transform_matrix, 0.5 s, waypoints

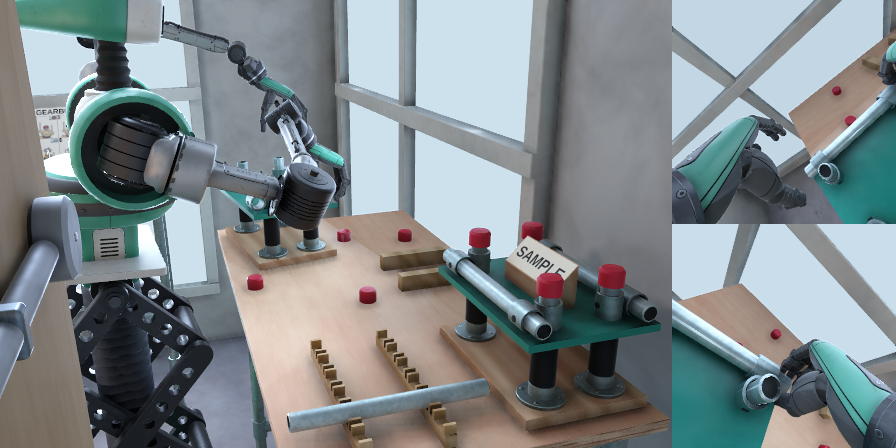R 478 82 157, 0 0 -100, 100 3 0, 21, tips 15 30 125, 21 66 125, 3 65 126, -12 60 122, -28 61 110. L 463 349 282, 0 1 -100, -99 16 0, 87, tips 15 4 124, 24 -98 125, 6 -98 125, -10 -41 66, -21 -39 59. Base. Camera -53 -1271 566, 36 88 -32, 92 -39 -3
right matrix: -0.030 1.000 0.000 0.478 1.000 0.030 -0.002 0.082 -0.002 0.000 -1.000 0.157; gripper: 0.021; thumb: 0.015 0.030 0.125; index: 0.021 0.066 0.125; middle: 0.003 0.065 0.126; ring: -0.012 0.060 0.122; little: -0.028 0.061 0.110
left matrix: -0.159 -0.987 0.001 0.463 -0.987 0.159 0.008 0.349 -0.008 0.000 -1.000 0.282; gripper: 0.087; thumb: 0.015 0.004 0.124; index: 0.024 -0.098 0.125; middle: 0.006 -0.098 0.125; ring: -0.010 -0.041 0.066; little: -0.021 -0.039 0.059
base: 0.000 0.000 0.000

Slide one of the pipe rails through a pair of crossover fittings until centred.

right matrix: -0.030 1.000 0.000 0.478 1.000 0.030 0.000 0.082 0.000 0.000 -1.000 0.157; gripper: 0.031; thumb: 0.014 0.023 0.125; index: 0.021 0.072 0.125; middle: 0.003 0.072 0.126; ring: -0.012 0.068 0.122; little: -0.028 0.069 0.110
left matrix: -0.159 -0.987 0.001 0.463 -0.987 0.159 0.007 0.349 -0.007 0.000 -1.000 0.282; gripper: 0.088; thumb: 0.015 0.005 0.125; middle: 0.006 -0.099 0.125; little: -0.022 -0.039 0.060
